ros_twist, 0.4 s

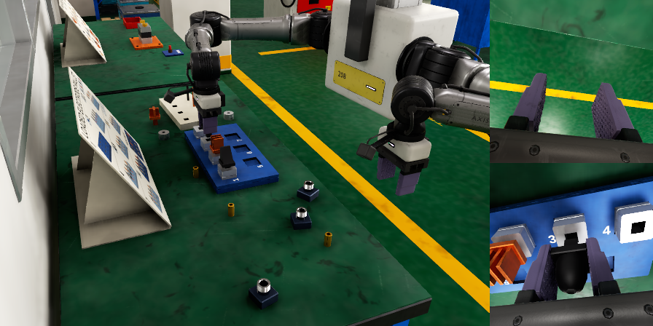R 500 -129 92, 0 0 -100, -14 -99 0, 33. L 322 391 149, 0 0 -100, -14 -99 0, 52. Base. Camera 951 906 630, -42 -76 -51, -88 48 0

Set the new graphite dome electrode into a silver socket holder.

right_twist: {linear: {x: 0.001, y: 0.002, z: -0.019}, angular: {x: 0.00, y: 0.00, z: 0.02}}
right_gripper: {position: 0.000}
left_twist: {linear: {x: 0.000, y: 0.000, z: 0.000}, angular: {x: 0.00, y: 0.00, z: 0.00}}
left_gripper: {position: 0.052}
cmd_vel: {linear: {x: 0.000, y: 0.000}, angular: {z: 0.000}}
